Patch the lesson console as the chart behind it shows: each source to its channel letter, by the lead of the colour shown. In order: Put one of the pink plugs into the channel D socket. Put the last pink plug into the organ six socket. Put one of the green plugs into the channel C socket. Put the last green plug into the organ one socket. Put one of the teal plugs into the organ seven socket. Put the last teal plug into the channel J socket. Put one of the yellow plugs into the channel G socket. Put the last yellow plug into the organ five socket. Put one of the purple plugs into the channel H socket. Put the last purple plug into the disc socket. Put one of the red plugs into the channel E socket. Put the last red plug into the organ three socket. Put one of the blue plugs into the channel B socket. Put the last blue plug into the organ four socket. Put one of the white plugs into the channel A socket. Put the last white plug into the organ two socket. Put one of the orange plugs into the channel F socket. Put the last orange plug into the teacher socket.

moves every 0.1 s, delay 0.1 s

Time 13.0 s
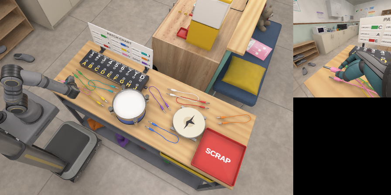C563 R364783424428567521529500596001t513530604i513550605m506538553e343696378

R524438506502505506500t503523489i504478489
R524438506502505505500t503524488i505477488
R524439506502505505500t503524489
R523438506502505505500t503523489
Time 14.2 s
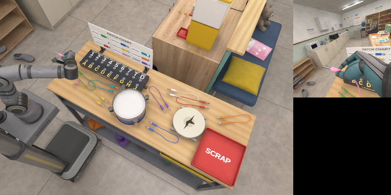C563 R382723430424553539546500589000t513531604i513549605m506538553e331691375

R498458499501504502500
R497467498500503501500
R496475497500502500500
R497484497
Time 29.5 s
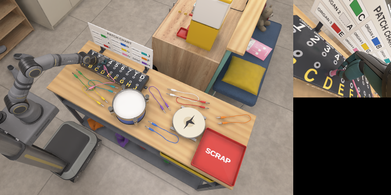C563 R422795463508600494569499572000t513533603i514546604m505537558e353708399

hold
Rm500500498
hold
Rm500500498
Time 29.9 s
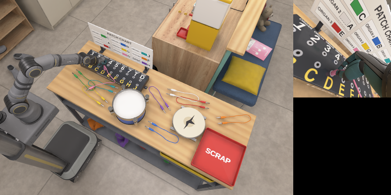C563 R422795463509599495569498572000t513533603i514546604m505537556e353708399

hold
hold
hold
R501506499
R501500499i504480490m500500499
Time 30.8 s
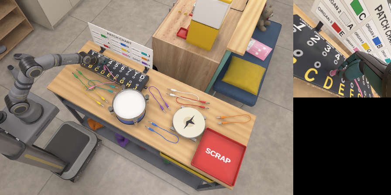C563 R422794462507600493569500572000t513531603i514547604m505537555e353708398

R501483500t499488501i499511501m500500503
R500476500t500495501i500505501m500500502
R500470500i500501500m500500502
R500468500m500500502
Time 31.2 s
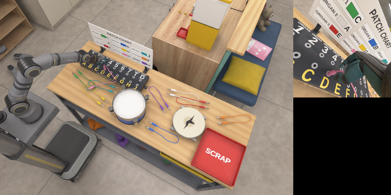C563 R422789462507600493569500572015t512520605i513558605m505537559e352707397

R501476500t500501500m500500502
Rm500500502
R501495500
hold
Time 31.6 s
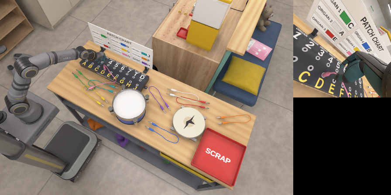C563 R422782462507600493569500572013t512521605i513558605m505537561e350704395

R500499500m500500501
hold
R496499496
R489497488
R480493479
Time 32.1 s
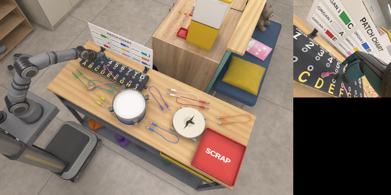C563 R422781462507600493569500572013t512521605i513558605m505537562e350704395

R472490470500501500500
R467489466499503500500
R467490465499505500500
R470492468498510499500
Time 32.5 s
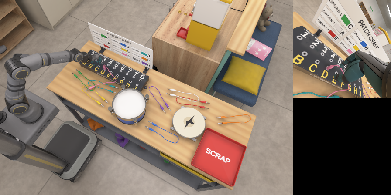C563 R414779454508599493570499571013t512521605i513558605m505537562e342698389

R475495471497514498500
R479497476496519498500
R482498479496522498500
R484499482495524498500
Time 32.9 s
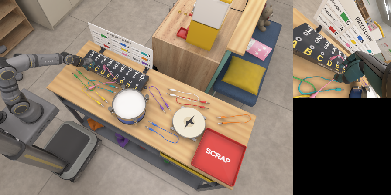C563 R405777444508599490579500561013t512521605i513558605m505537562e331693385

R485499483495525497500
R486500483495525497500
R486500483495525497500
R485500483495525498500
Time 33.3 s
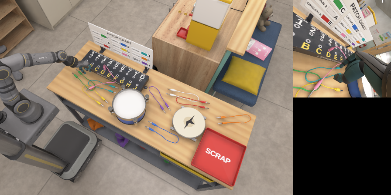C563 R400777438507598483592500538013t512521605i513558605m505537562e326691384

R485500483494525499500
R486500484494525499500
R490500486494525500500
R495500490495525500500
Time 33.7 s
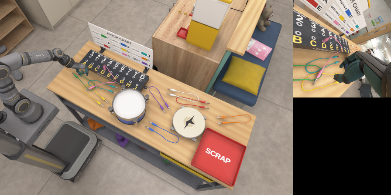C563 R395777432503597476599500511013t512521605i513558605m505537562e325691385

R503500494495525501500
R510501499494525501500
R515503502494525501500
R516506504494525501500
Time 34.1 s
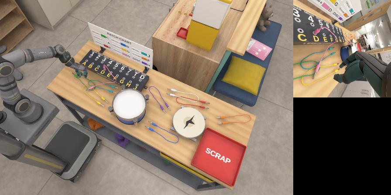C563 R394776429495595470599500483013t512521605i513558605m505537562e328693391

R514510503495525502500
R510515501495525502500
R506519499495524503500e524523525
R503522498496524503500
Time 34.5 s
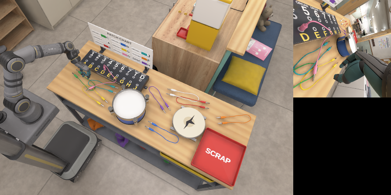C563 R399779430484593467590500456013t512521605i513558605m505537562e335700401

R501524497496524503500
R500525497496524503500
R500525496496524503500
R500525496497522503500
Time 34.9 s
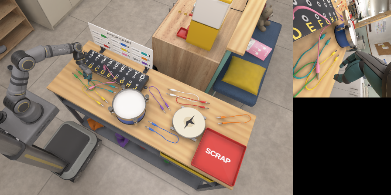C563 R399786429472591469575500434013t512521605i513558605m505537562e342708408

R500527497498519503500
R500527497498514503500
R501526498499509502500
R501520499499505501500
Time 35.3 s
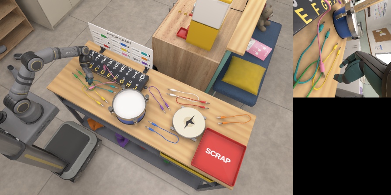C563 R398795428463589473558500419013t512521605i513558605m505537562e348716413

hold
R500505500
hold
hold
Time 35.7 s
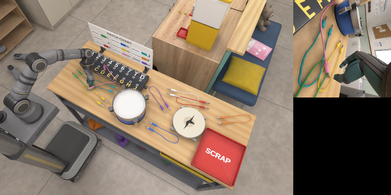C563 R398800428461588474554500416013t512521605i513558605m505537562e350719415

hold
R501504499502504497500
R502509497504509495500
R503515496505513492500
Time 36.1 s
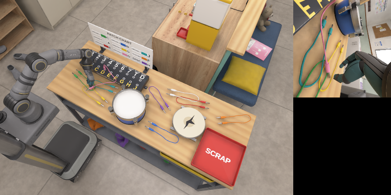C563 R398801428462589476553500415013t512521605i513558605m505537562e350719415

R503518496505515491500
R502520497504513492500
R501519498503509494500
R501518499
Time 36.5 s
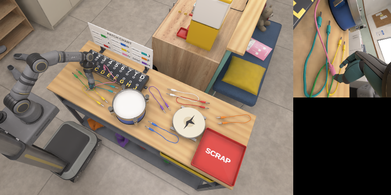C563 R399807427467593486539500408013t512521605i513558605m505537562e351720414

R500515499
R500510499
hold
hold
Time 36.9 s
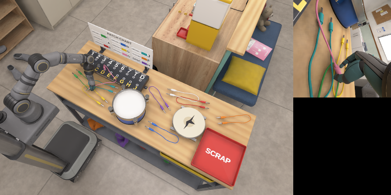C563 R399812427468594488537500407013t512521605i513558605m505537562e352722415

hold
R501500500t500506500i500496500
hold
Ri500496500
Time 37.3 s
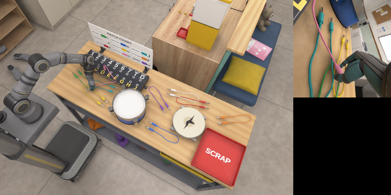C563 R399812427468594488537500407010t512523605i513556605m505537562e352722415

R500500500t500505500i500496500
Rt500505500i500496500
Rt500505500i500495500
Rt500502499i500498499
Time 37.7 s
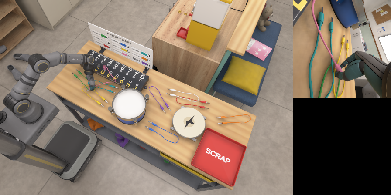C563 R400812427468594488537500407003t512529605i513553606m505537562e352722415

Rt501512496i502488496m500500499
Rt503522491i504478491m500500497
Rt503528487i505473487
Rt503524489i504476489m500500497
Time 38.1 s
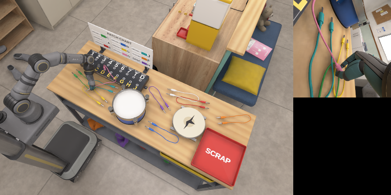C563 R399812427468594488537500407000t513531604i514550605m505537561e352722415

Rt502516494i502484494m500500497
Rt502512496i501488496
Rm500500497
hold
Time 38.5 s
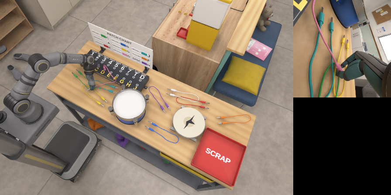C563 R399812427468594488537500407000t512531604i513551605m505537558e352722415

Rm500500497
R500498500
R500490500
R501479500500499498500m500501498
R502464501501497496500
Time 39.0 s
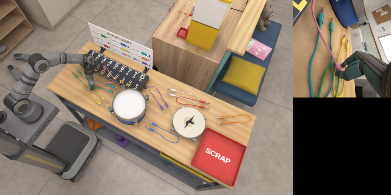C563 R399811427468594488537500407000t512531604i513551605m505537554e352722415

R502451501503493493500
R503440502505490490500
R504433503507486487500
R505429503508484485500
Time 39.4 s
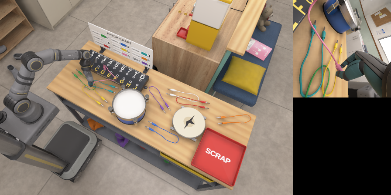C563 R400798428476596488543500410001t512531604i513551605m505538553e346713411

R505427504510483484500
R505427503510483484500
R505427502511483485500t502514495i503485495
R504430500512483486500t502517494i503483494
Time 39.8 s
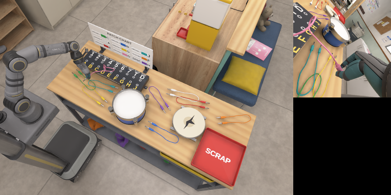C563 R403774429494600496558500419001t512531604i513551605m505538553e335699400

R503434499513483486500t502520492i503480492
R503445496513483487500t503522491i503478490
R506457495514483487500t504524489i502475488
R515473500515483488500i498475487
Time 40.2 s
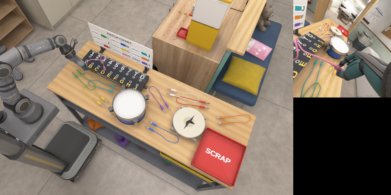C563 R404753429509599510573500432000t510533604i520549606m505538553e326691385

R526485508515483488500t509522489
R540494520516483489500t510523489i503476488
R552499530517482490500t510524488i504475487
R559501536517482491500
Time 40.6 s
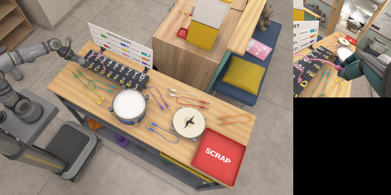C563 R411746432518594529585500447000t509534603i515549605m505538553e322690377

R562502538518482492500
R562503537518483492500
R560507535519483493500
R554518531519483493500i505476488
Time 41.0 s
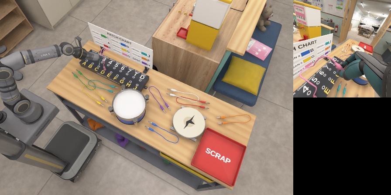C563 R430746444518585550594501465000t513533604i513549605m506538553e331693386

R547531525520483494500
R536546517520483496500t501520490
R527558510520484497500
R520563506521484498500
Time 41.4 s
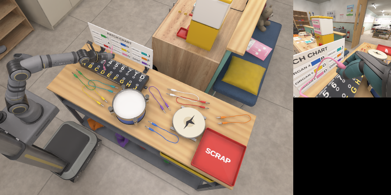C563 R444755454510572568599500485000t516538602i514544603m506538553e349700386

R517562504521485499500
R515556502520487499500
R513552501518489500500
R510546500513492500500
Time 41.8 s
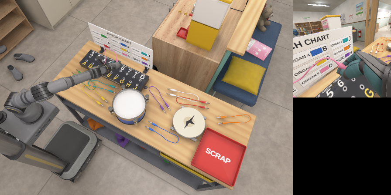C563 R450776457497557582600501503000t513538603i514544604m506538553e372721366

R506538500508495500500
R503525500
R500514500502499500500
hold
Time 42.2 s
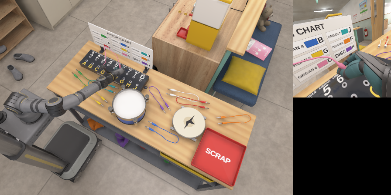C563 R452788457491548587599500510000t513538603i514544604m506538553e379743359

Rt503520489
R500500501
Rt503520490
hold
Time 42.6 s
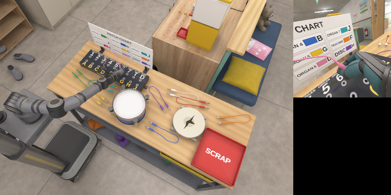C563 R452790457491547588599500510000t513538602i514544604m506538553e379745358

Rt502511495i502488495
Rt500501500i500499500
Rt500499500i500501500
Rt500498500i500501500
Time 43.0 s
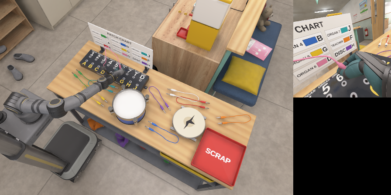C563 R452790457491547588599500510000t514537603i514545604m506538553e379745358

Rt500498499i500501499
Rt500497500i500502500
Rt499489501i499509501m500501503
Rt499489501m500499505
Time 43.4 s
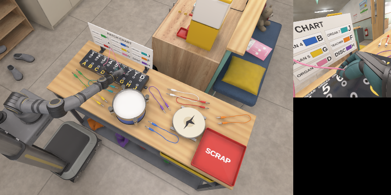C563 R452790457491547588599500510000t513534603i514547604m506538553e379745358

Rt500490501i499507501m500497505
Rm500499505
Ri500502500m500501503
Rm500501503
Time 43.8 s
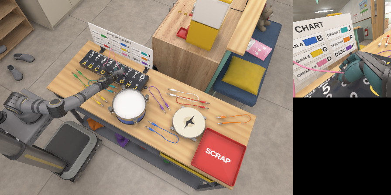C563 R452790457491547588599500510010t513523604i513556605m506536558e379745358

hold
Rm500499502
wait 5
R499500501
hold
hold
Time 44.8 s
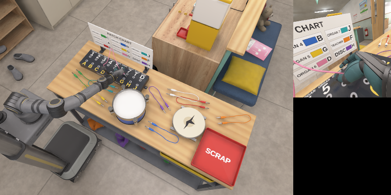C563 R452790457491547588599500510012t513522604i513557605m506536562e379745358

hold
R499490501499499500500
R498479501498498500500
R495464501496495500500
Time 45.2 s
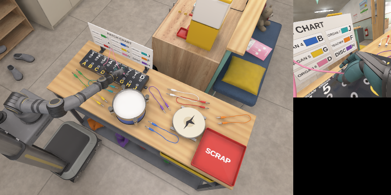C563 R452789458491547588599500511012t513522604i513557605m506536562e379744358

R492453502494493499500t500499500
R489442503492490498500
R487436504490488498500
R486431504489486498500e482458515
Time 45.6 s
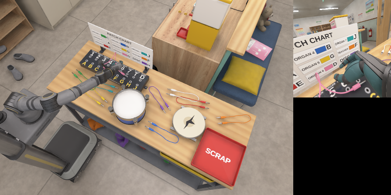C563 R449774458484553583598499519012t513522604i513557605m506536562e376732361

R484431505488485497500
R482434504488485496500
R477439505488485496500
R469450507489485496500
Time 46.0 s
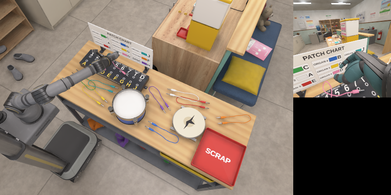C563 R443752459474564572594499535013t513521604i513557605m506536562e371719366

R459461509489485495500
R449475510489484494500
R440486511489484494500
R435494512489485494500
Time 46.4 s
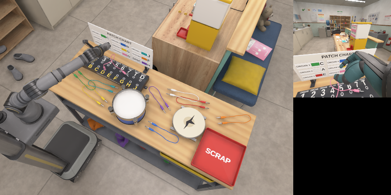C563 R430740461467574558587499550013t513521604i513557605m506536562e365711369

R432498513490485493500
R431499513490485493500e470477497
R431500513490484493500
R431500513491484492500
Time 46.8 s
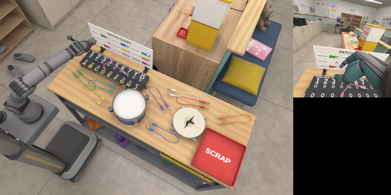C563 R408740465465583544577499564013t513521604i513557605m506536562e355702368

R431500513491484492500
R430500513491485491500
R430499512492485491500
R432500512492485491500
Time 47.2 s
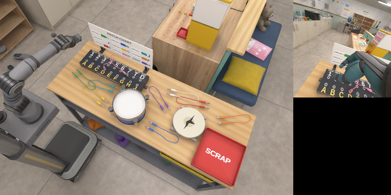C563 R385740469467590529565499576013t513521604i513557605m506536562e344696368

R436500511493486492500e470490504
R444501510494487493500
R454501508495490494500
R470500505497493496500
